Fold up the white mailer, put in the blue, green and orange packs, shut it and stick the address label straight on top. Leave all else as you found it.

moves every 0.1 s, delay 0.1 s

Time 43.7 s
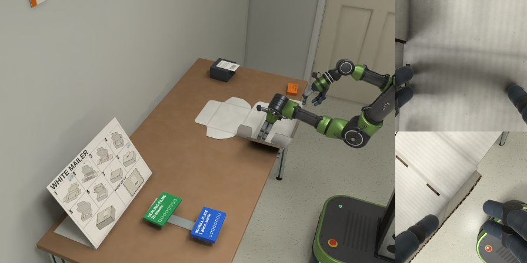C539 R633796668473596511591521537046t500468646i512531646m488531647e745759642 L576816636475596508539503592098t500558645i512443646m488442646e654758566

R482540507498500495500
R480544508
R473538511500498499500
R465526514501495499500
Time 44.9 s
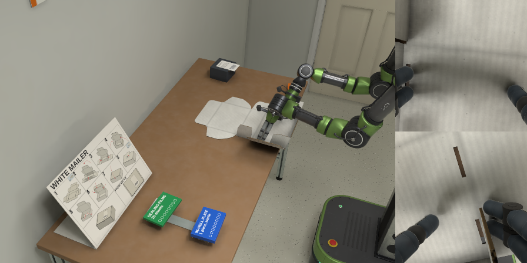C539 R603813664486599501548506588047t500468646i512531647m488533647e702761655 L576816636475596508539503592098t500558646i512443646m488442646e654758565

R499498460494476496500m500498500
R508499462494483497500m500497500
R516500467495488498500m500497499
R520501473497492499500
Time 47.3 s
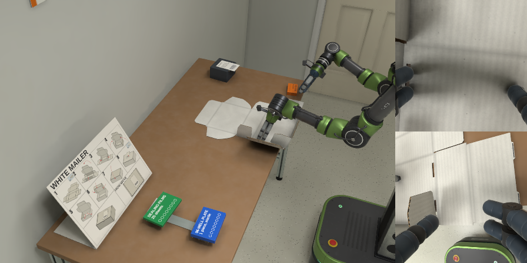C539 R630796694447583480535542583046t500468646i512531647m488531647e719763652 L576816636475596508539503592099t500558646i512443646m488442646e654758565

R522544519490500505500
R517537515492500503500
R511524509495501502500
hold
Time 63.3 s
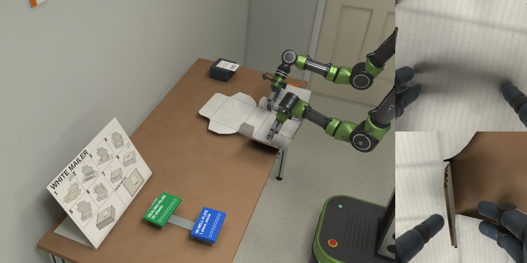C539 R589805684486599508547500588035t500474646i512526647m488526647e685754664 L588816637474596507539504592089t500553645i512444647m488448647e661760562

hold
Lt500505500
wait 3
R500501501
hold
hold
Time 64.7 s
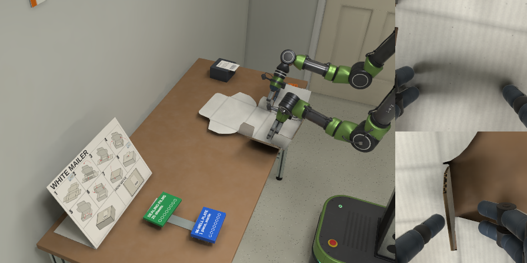C539 R588805684486599508548500588031t500476645i512524647m488523647e684754664 L588816637474596507539504592090t500553645i512444647m488448647e661760562

R496499493t500504500i500495500m500495500
Rt500504500i500495500m500495500
Rt500504500i500495500m500495500
R499500499t500504500i500495500m500495500
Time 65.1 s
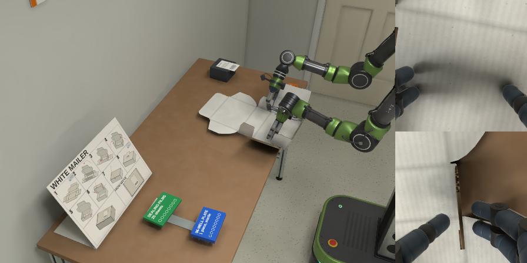C539 R587804682486599508547500588020t500481645i512518647m488517647e684754663 L588816637474596507539504592090t500553645i512444647m488448647e661760562

Rt500504500i500495500m500495500
Rt500504500i500495500m500495500
Rt500504500i500494500m500495500
Rt500504500i500494500m500495500
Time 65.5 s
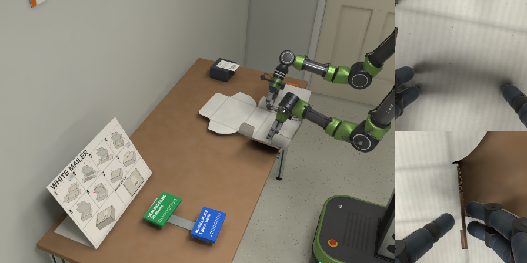C539 R587804682486599508547500588009t500486645i512512647m488512647e683754663 L588816637474596507539504592090t500553645i512444647m488448647e661760562

Rt500504500i500494500m500495500
Rt500504500i500495500m500495500
Rt500504500m500496500
Rt500503498i500496498m500497498
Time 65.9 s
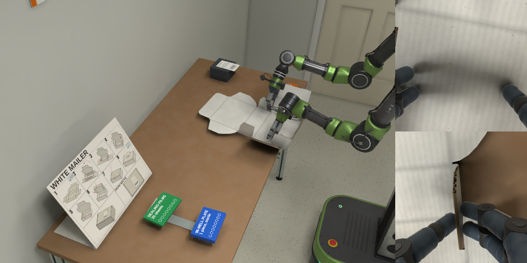C539 R587804682486599508548500588001t500489646i512507648m488507647e683754663 L588816637474596507539504592090t500553645i512444647m488448647e661760562

R502500499t500510495i500491495m500492496
R508500495501500503500t500517491i500486492m500487493
R516500490503500506500t500518491i500485493
R522501485504501508500m500487493
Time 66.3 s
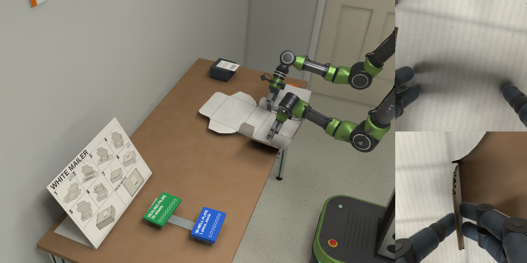C539 R588804681484598508548500588000t500491645i512506646m488506646e687756662 L588816637474596507539504592090t500553645i512444647m488448647e661760562

R524503484505501508500
R518504487
hold
R504502496500500501500
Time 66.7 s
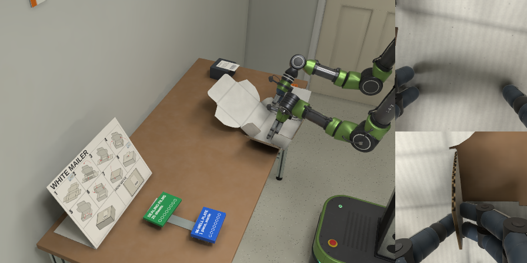C539 R594805677476596514549500587000t500491645i512505646m488506646e697759658 L588816637474596507539504592090t500553645i512444647m488448647e661760562

hold
hold
hold
R509506493501501502500
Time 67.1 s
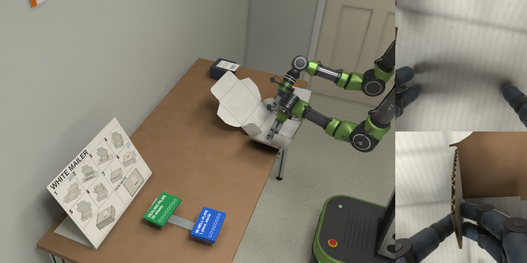C539 R594805677475596514549500587000t500491645i512506646m488506646e698760657 L588816637474596507539504592090t500553645i512444647m488448647e661760562

R515512488503502504500
R519517485504503506500
R518520485504503506500
R515522487503502505500
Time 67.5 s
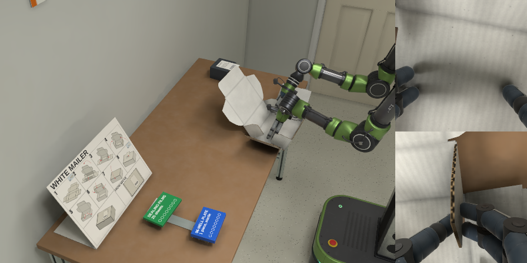C539 R598807674470593519551500586000t500491644i512506646m488505646e707762654 L588816637474596507539504592090t500553645i512444647m488448647e661760562

R511523489502502504500
R507523492
R504521495
R502517498500500500500
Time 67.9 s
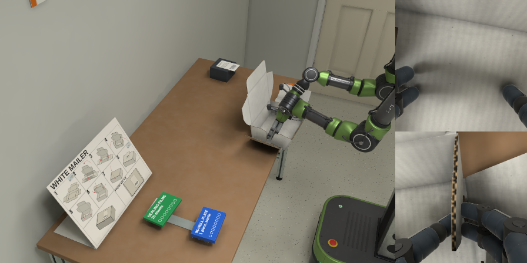C539 R601813671465591522554500584000t500491644i512507646m488505646e713762652 L588816637474596507539504592090t500553645i512444647m488448647e661760562

hold
hold
hold
hold
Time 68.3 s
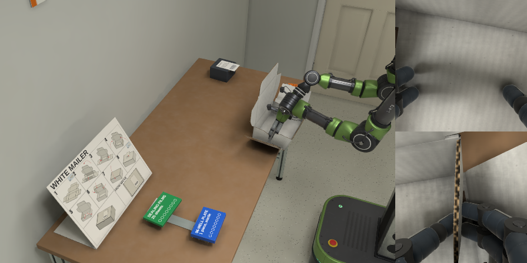C539 R601815671464591523554500584000t500491644i512507646m488505645e714763652 L588816637474596507539504592090t500553645i512444647m488447647e661760562

R500507500501499501500t500523486i500477488m500482491 L502497496498501501500t500490501i500516500m500509500
R500507499503499505500t500526484i500475487m500480490 L503481494500503502500t500478499i500525499m500518499
R501506499504499507500t500526484i500475486m500480489 L504461491502505502500t500465495i500531497m500528497
R502506498505500508500i500476487m500479489 L505445489504507503500t500466491i500529494m500528495
R502505498505500509500 L509442480503512505500t500470489i500528493m500528493
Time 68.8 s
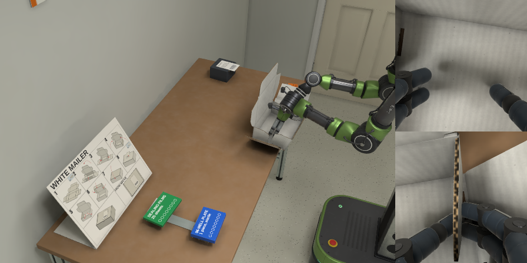C539 R601815671459588525554501584000t500492644i512506646m488504645e718763650 L589808636473596509542503590040t500527643i512471645m488468646e664761560

R503505498505500509500 L514447469501518507500t500507504i500497502m500499502
L519462454496527511500t500520508i500486505m500488504
R502505499502499504500 L518477453495527511500t500521507
L513490468495519508500
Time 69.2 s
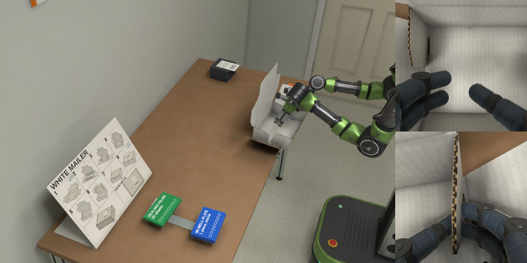C539 R601815671452582530554501584000t500492644i512506647m488504644e721763649 L593792625467593516561508579035t500526645i512474646m488474646e670762553

hold
L502499496
hold
hold
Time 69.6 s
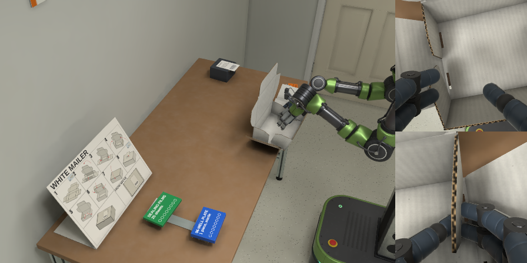C539 R601815671451582530553501585000t500491644i512506647m488504644e722763649 L596790619464592518569514571045t500532645i512470647m488469647e672763552

R501499500500500500500t500527483i500476486m500481490
hold
hold
hold
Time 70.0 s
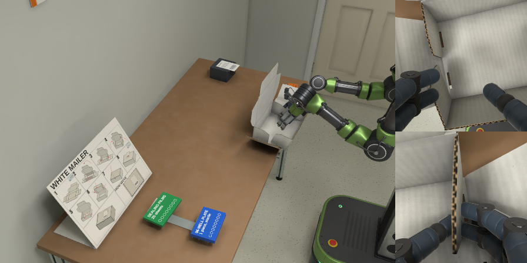C539 R601815671451582530553501585000t500492644i512506647m488504644e722763649 L595790619464592517569514571045t500532645i512470647m488469647e672763552

hold
R501503499 L503499494500504502500
R502505499 L506498485498509504500
R502505499501500501500 L514496466495519508500
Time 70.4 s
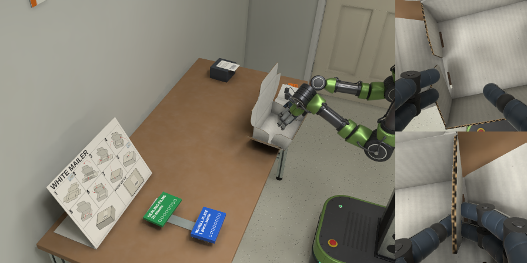C539 R601815671451582530553501585000t500492644i512506647m488504644e722763649 L596790618463591518572515568045t500532645i512470647m488469647e673763551

L520498450492528511500
R502505499500500501500 L520514449491527507500
L515532461491520501500
L507543480492511495500
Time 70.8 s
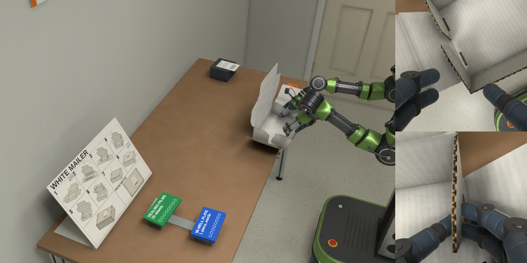C539 R601815671450581530553501585000t500492644i512506647m488504644e722763649 L602793603461590521586527544045t500532645i512470647m488469647e682763546

L500543497493504492500
L493530513
L489516524497500496500
L487506529
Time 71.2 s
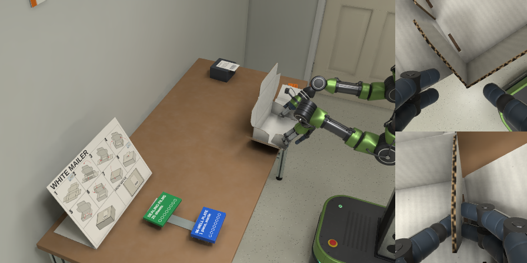C539 R601815671450582530553501585000t500492644i512506647m488504644e722763649 L601805605469593517589523539045t500532645i512470647m488469647e678763548

Ri500475485m500481491 L488502527
L494499508500500499500
L499495486501499499500
L503486470504495499500
